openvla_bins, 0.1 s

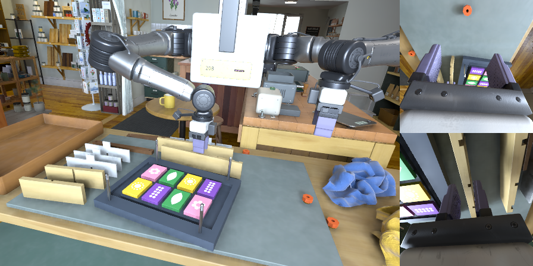R 2 48 804, -6 92 39, 34 -35 87, 25. L 317 -18 610, -6 92 39, -38 34 -86, 77. Base. Camera 454, 6 -92 -39

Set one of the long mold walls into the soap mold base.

128 135 132 128 128 128 68 128 128 128 128 128 128 209 128 128 128
